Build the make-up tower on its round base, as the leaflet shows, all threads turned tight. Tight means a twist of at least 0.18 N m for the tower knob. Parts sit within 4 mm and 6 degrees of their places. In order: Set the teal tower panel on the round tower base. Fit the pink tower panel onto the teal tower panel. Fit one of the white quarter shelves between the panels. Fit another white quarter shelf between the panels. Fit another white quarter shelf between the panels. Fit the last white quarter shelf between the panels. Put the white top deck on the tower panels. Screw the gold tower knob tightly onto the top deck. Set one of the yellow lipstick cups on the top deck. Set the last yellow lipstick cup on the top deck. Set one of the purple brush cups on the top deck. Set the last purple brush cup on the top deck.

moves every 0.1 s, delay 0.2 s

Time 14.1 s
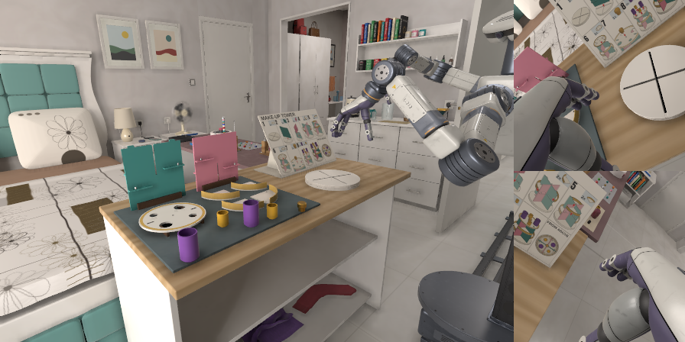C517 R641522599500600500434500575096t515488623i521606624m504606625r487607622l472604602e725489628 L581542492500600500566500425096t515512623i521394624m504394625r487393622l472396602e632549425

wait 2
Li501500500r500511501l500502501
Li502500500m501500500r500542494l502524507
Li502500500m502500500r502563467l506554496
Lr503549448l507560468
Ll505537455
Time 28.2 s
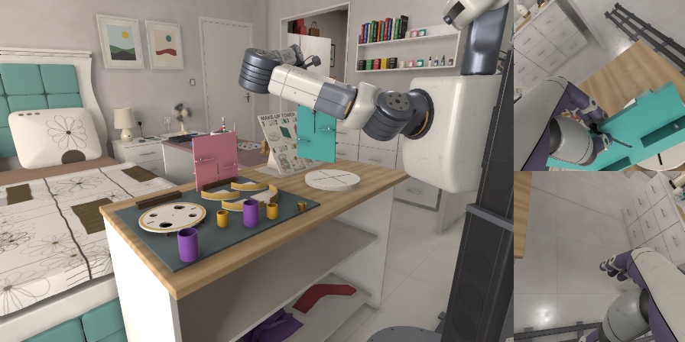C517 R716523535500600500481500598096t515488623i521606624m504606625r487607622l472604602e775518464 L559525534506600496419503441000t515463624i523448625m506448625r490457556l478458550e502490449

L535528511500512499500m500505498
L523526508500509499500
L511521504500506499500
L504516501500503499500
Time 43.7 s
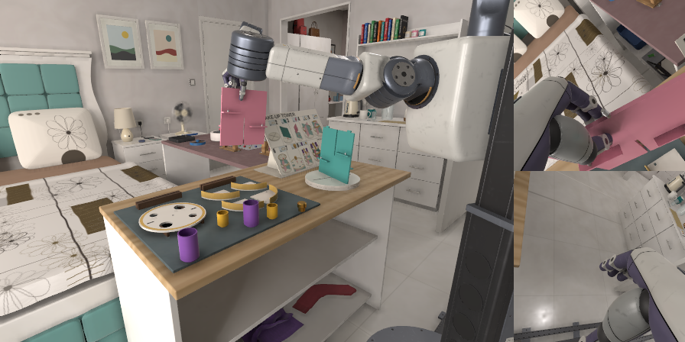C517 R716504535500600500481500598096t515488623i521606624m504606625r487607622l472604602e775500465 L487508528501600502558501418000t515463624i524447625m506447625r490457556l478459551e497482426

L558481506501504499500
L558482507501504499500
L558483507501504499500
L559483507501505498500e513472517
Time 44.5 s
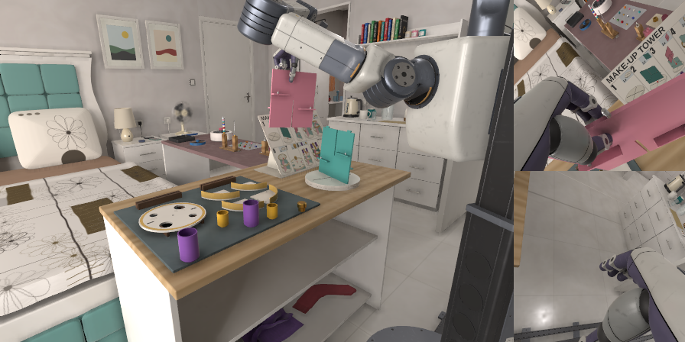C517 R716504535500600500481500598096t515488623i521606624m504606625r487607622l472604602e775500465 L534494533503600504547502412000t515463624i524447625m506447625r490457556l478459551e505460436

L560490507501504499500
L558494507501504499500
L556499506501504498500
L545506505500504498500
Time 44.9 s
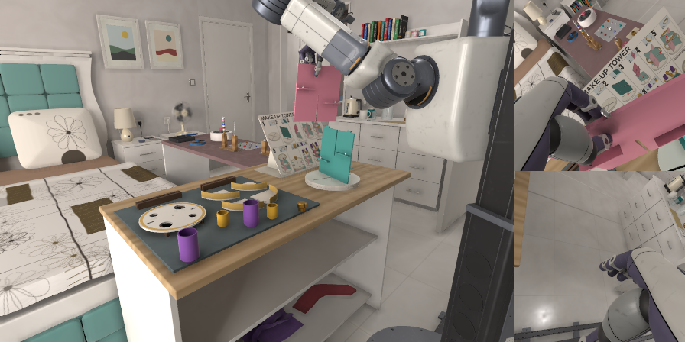C517 R716504535500600500481500598096t515488623i521606624m504606625r487607622l472604602e775500465 L558489536504600505542503409000t515463624i524447625m506447625r490457556l478459551e515447445

L533512504500503499500e511497521
L517514502e500507517
L506513501501501499500e494510512
L500508500
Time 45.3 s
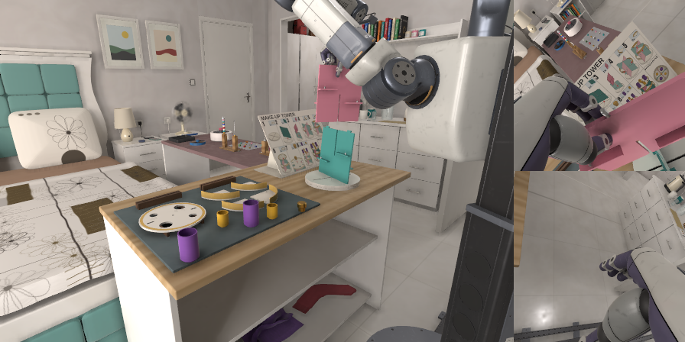C517 R717505535500600500481500598096t515488623i521606624m504606625r487607622l472604602e775500465 L577491538505600505538503407000t515463624i524447625m506447625r490457556l478459551e524440453

hold
hold
hold
hold
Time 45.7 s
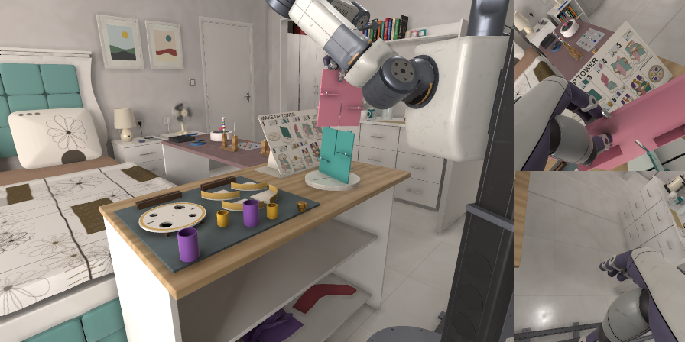C517 R716504535500600500481500598096t515488623i521606624m504606625r487607622l472604602e775500465 L578495539506600506537503407000t515463624i524447625m506447625r490457556l478459551e522443456

L500503499499499501500
L501506497
L501507497
L501505499
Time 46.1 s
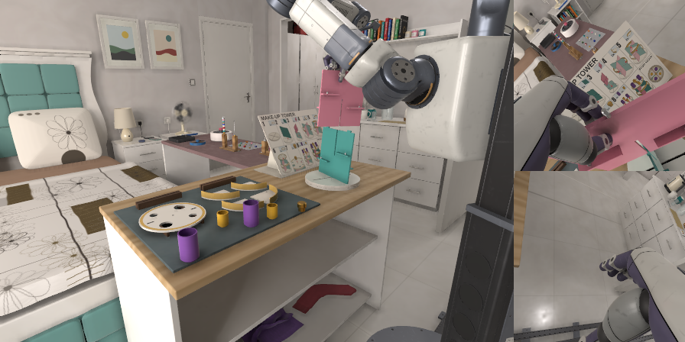C517 R716504535500600500481500598096t515488623i521606624m504606625r487607622l472604602e775500465 L578496538506600505537503407000t515463624i524447625m506447625r490457556l478459551e523443457

L499505500
L499505500
L499505499
L500505499
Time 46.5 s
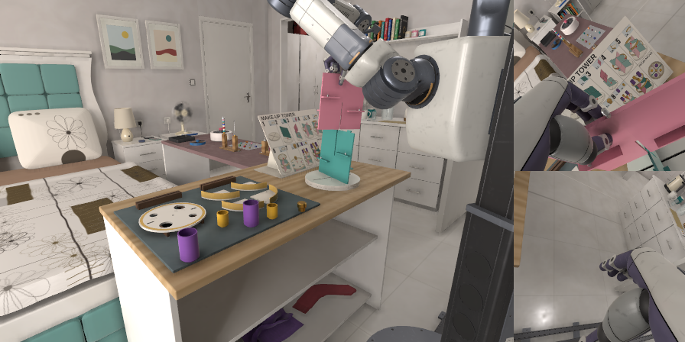C517 R717504535500600500481500598096t515488623i521606624m504606625r487607622l472604602e775500465 L579499538505600505538503407000t515463624i524447625m506447625r490457556l478459551e523443457

hold
hold
Lt502487495m499504498
hold
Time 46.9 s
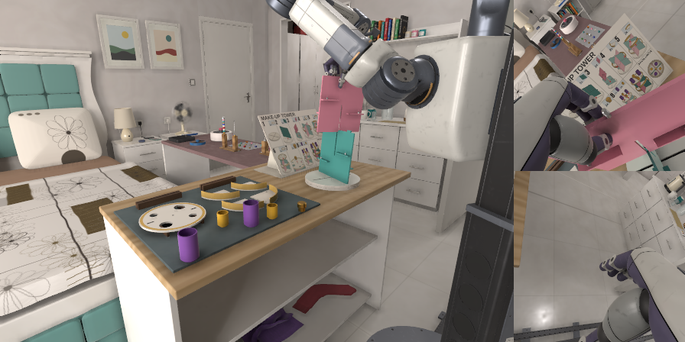C517 R716504535500600500481500598096t515488623i521606624m504606625r487607622l472604602e775500465 L579501538505600505538503407000t515463624i524447625m506447625r490457556l478459551e522443457

hold
L500505500
L499511500500499501500
L498520499
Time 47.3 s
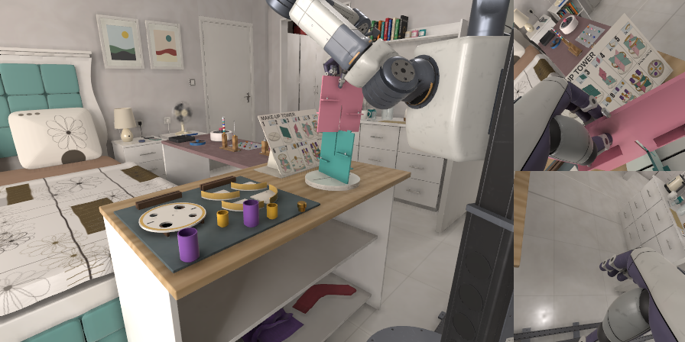C517 R716504535500600500481500598096t515488623i521606624m504606625r487607622l472604602e775500465 L579501538505600505538503407000t515463624i524447625m506447625r490457556l478459551e522443457

L498525499
L498530499e492514510
L497530500e488522514
L497528500e489521513
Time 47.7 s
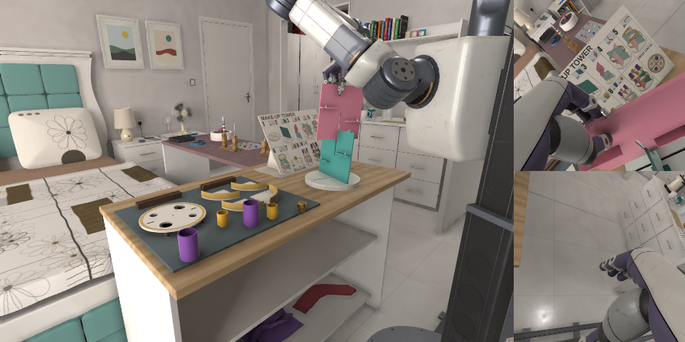C517 R717504535500600500481500598096t515488623i521606624m504606625r487607622l472604602e775500465 L578510537504600505538503408000t515463624i524447625m506447625r490457556l478459551e522444459

L498524500
L499518499
L500514499
L500509499
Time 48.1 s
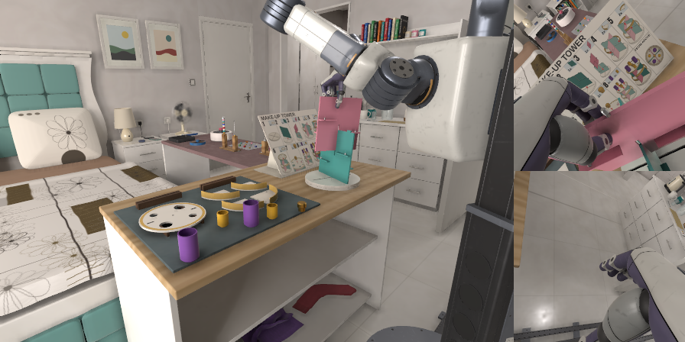C517 R716504535500600500481500598096t515488623i521606624m504606625r487607622l472604602e775500465 L577521538504600505538503408000t515463624i524447625m506447625r490457556l478459551e519451464

L499507500
L499505501
L499505501
L499505501
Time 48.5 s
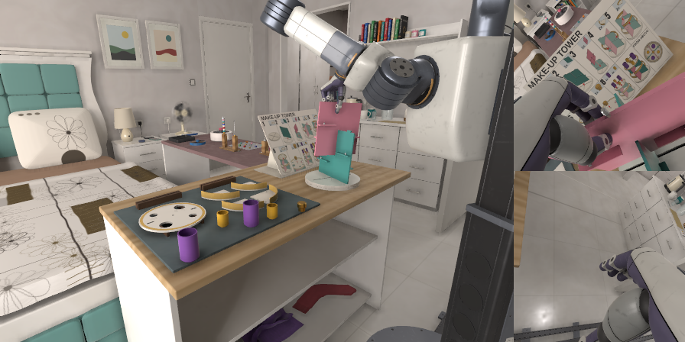C517 R716504535500600500481500598096t515488623i521606624m504606625r487607622l472604602e775500465 L576525537504600505538503408000t515463624i524447625m506447625r490457556l478459551e519453466

L500505500
hold
L500500499
hold
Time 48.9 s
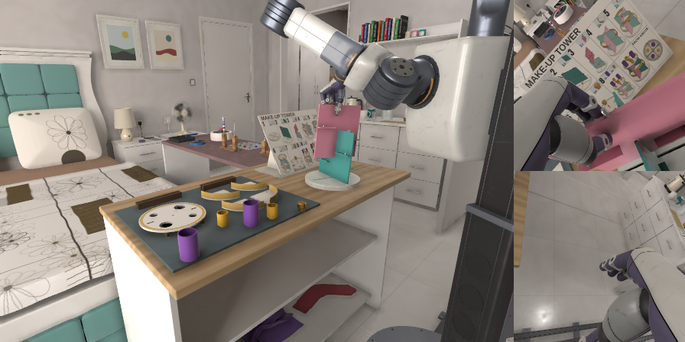C517 R716504535500600500481500598096t515488623i521606624m504606625r487607622l472604602e775500465 L576527538504600505538503408000t515463624i524447625m506447625r490457556l478459551e518454467

Lt501487496i498508497
L500499500
L500503500
L499510500501501499500
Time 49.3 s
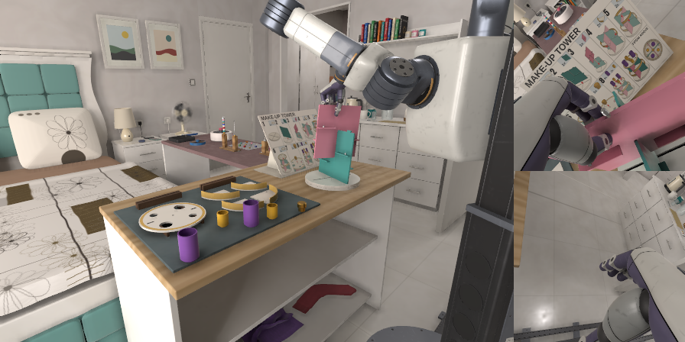C517 R716504535500600500481500598096t515488623i521606624m504606625r487607622l472604602e775500465 L576527538504600505538503408001t515463624i524447625m506447625r490457556l478459551e518454467

L497518499
L494525498501501498500
L493528497501500497500
L493529497501500497500e489521503
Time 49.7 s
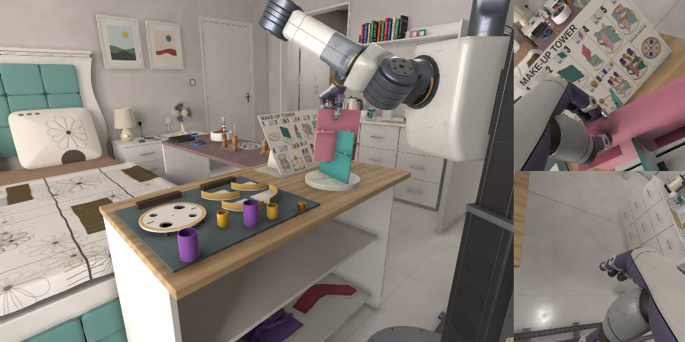C517 R717504535500600500481500598096t515488623i521606624m504606625r487607622l472604602e775500465 L575532538505600506538503407000t515463624i524448625m506447625r490457556l478459551e518455467

L494527497501499498500t501487495i498507497m500503499
L496523498
L498516498501498499500
L500509499501497499500
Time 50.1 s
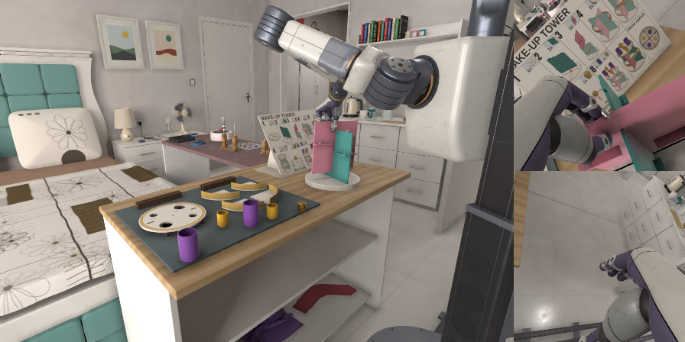C517 R716504535500600500481500598096t515488623i521606624m504606625r487607622l472604602e775500465 L573544537508599507538503408001t514463624i523448625m506447625r490457556l478459551e514463469

L500504499501499500500
L500501501500505500500
L500501501
L499500500500498499500
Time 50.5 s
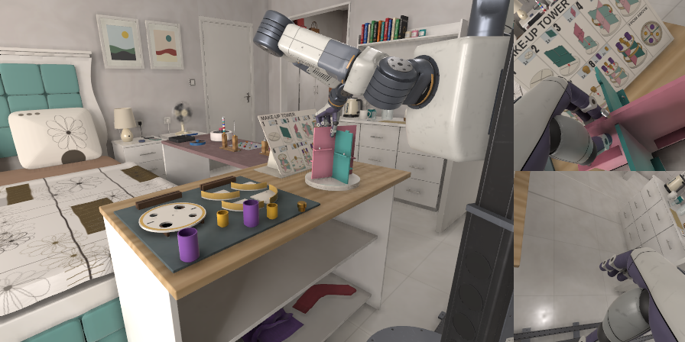C517 R716504535500600500481500598096t515488623i521606624m504606625r487607622l472604602e775500465 L573548536508599508540504408001t514463624i523448625m506447625r490457556l478459551e514465471

L500501499
L501501500500501500500
L500501500500504500500
L498501499501502499500
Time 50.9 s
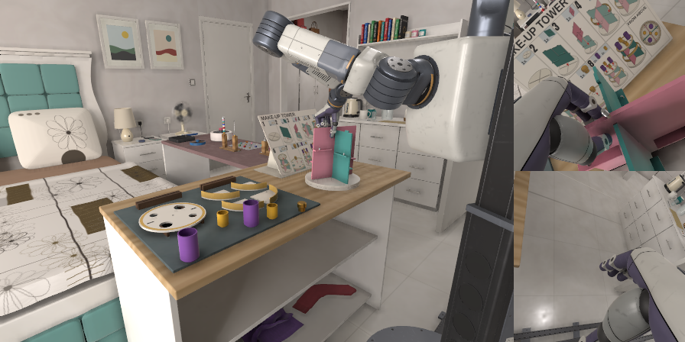C517 R716504535500600500481500598096t515488623i521606624m504606625r487607622l472604602e775500465 L573548536509599508540503408001t514463624i523448625m506447625r490457556l478459551e513466471

L497502498501499498500
L496504498
L497505499
L499505500500500499500
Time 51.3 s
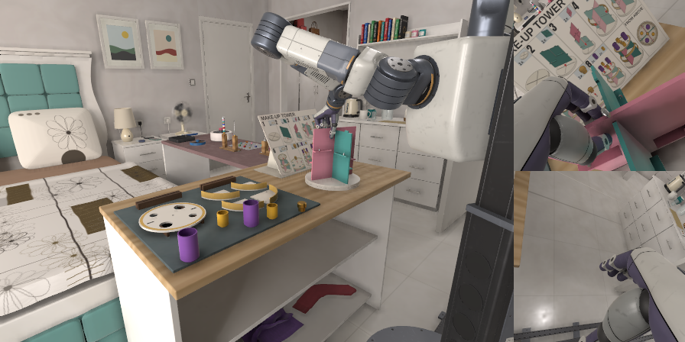C517 R716504535500600500481500598096t515488623i521606624m504606625r487607622l472604602e775500465 L572549536510599508538504407001t514463624i523447625m506447625r490457556l478459551e512467469

L500504500
L500502500
hold
hold
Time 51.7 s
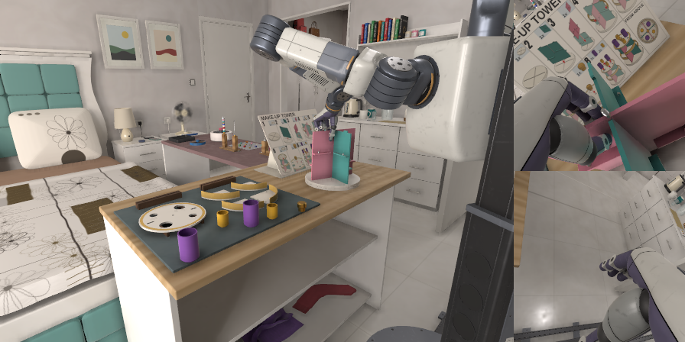C517 R716504535500600500481500598096t515488623i521606624m504606625r487607622l472604602e775500465 L571551536511599508538503408001t514463624i523447625m506447625r490457556l478459551e511468469

hold
L500501500t501490497i499506498m500503499
Lt500497499i500502499m500501499
Lt500501500i500499500m500499500
Lt500503500i500497500m500496500
Lt500505500i500495500m500495500
Lt500509500i500489500m500490500r500502504l500501502
Lt501506500i500491500r500501503l501502505
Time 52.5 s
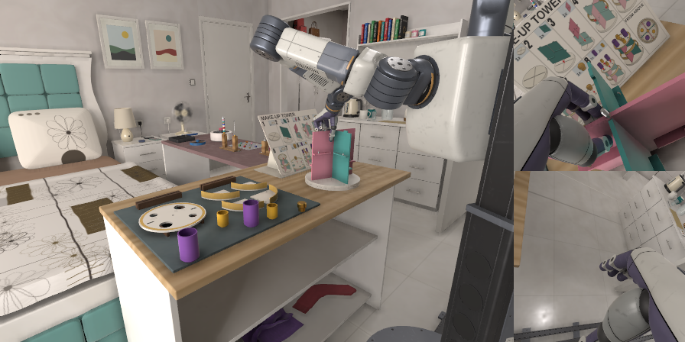C517 R716504535500600500481500598096t515488623i521606624m504606625r487607622l472604602e775500465 L571552536511599508538503407006t514465624i524445625m506444625r490457556l478459551e511468469

Lt501502500r500502507l500501504
L500499500r500501506
L500492499r500501505l500500502
L499482499r500501505
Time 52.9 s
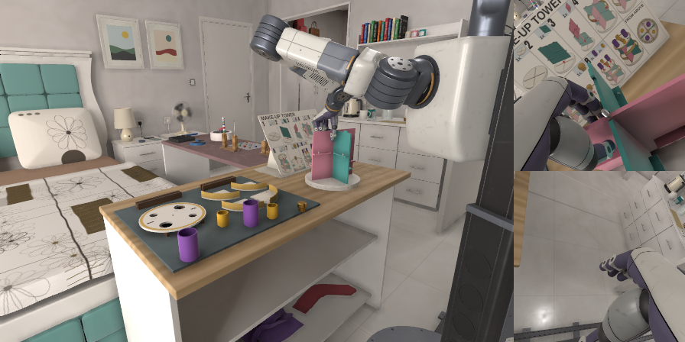C517 R717504534500600500481500598096t515488623i521606624m504606625r487607622l472604602e775500465 L571551536511599508538503407021t515472624i524436625m506435625r490459560l478460555e511468469

L498467499r500500504l500500502
L495458497t500501500i500499500m500499500r500500502
L480463490500501501500l500500502e485497461
L464476482499502501500l501500501
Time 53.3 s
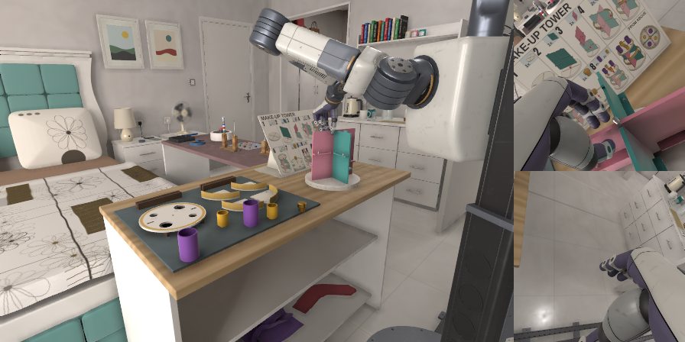C517 R716505535500600500481500598096t515488623i521606624m504606625r487607622l472604602e775500465 L571542536511599508538503407021t515471624i524435625m506435625r490460566l478460558e511465466

L450493477499503501500l501501501
L443504474499504501500
L442512473499504502500
L443514473499504502500
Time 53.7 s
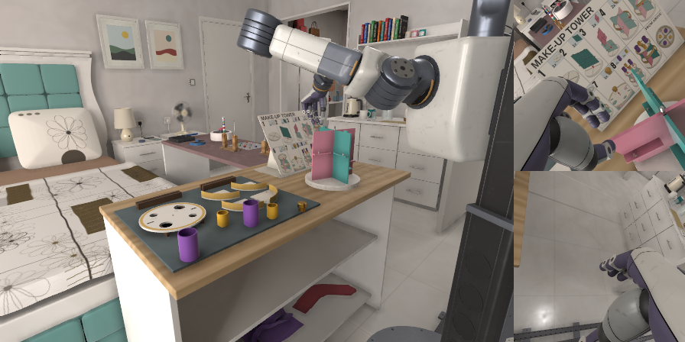C517 R716504535500600500481500598096t515488623i521606624m504606625r487607622l472604602e775500465 L556534529510599507535503406022t515472624i524435625m506434625r490460567l479461559e503469446

L444515474499504503500
L444516474498504502500e505582451
L444517474498504502500e514576458
L443518473498504502500e519563462
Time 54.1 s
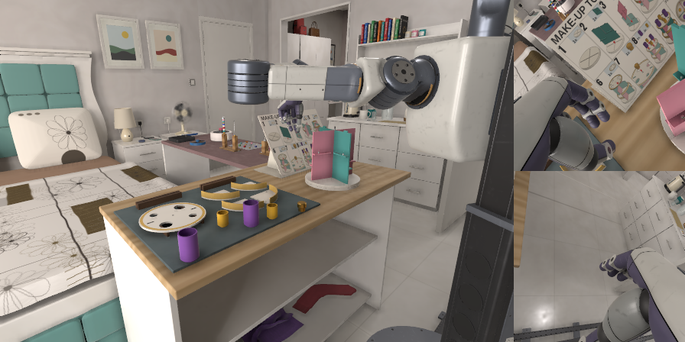C517 R717504534500600500481500598096t515488623i521606624m504606625r487607622l472604602e775500465 L533539518508599506530503404022t515472624i524435625m506434625r490460567l479461559e496497421

L444518473499504503500e521549468
L443520473499504503500e520536473
L444522474499504503500
L446524475499503503500
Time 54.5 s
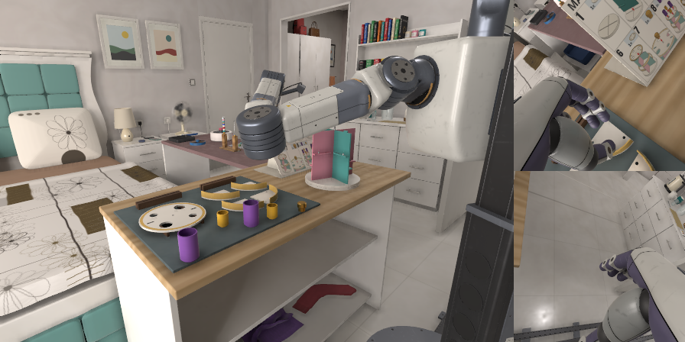C517 R716504535500600500481500598096t515488623i521606624m504606625r487607622l472604602e775500465 L510547507506600503524502403022t515472624i524435625m506434625r490460567l479461559e503523405

L447527475499503502500
L448530476499504502500
L452534478499504503500
L457538480499504503500e506506495
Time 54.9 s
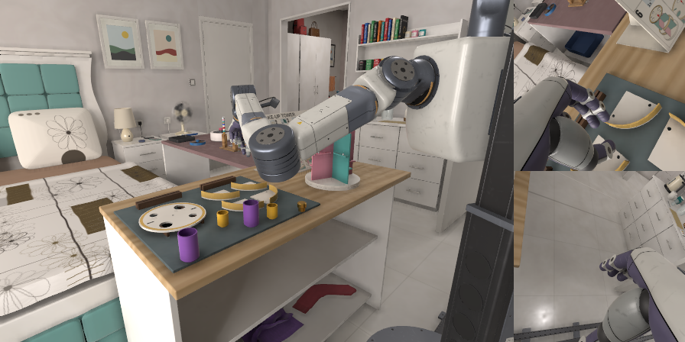C517 R716504535500600500481500598096t515488623i521606624m504606625r487607622l472604602e775500465 L488557497504600502520501402022t515472624i524435625m506434625r490460566l479461559e509533397

L467539485499503502500e504504496
L478537489499502502500
L488532494499502502500
L494526497
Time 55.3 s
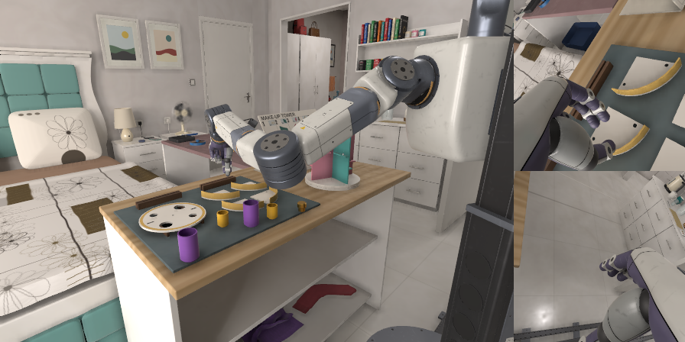C517 R716504535500600500481500598096t515488623i521606624m504606625r487607622l472604602e775500465 L472572490502600501515500401022t515472624i524435625m506434625r490460566l479461559e512536395

L498515500500501501500
L499506500
hold
hold
